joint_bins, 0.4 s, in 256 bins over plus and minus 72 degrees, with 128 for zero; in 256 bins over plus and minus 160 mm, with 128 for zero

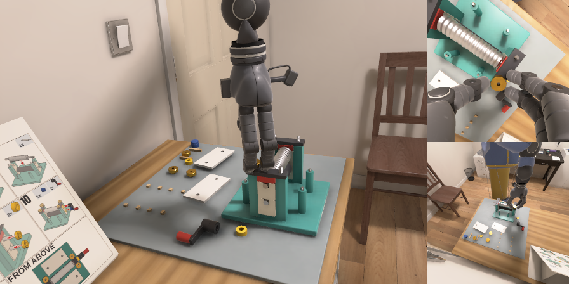R joints 111 15 -116 100 -66 16 75, 747 23 148, -1 0 -100, -15 99 0, 25, tips 0 -24 177, 15 23 178, -15 23 178. Torso joints 715. Camera 778 612 429, 7 -92 -38, -100 -4 -8

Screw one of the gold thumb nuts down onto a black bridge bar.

132 126 121 129 135 131 55 42 128 128 128 128 128 128 128 128 128 128
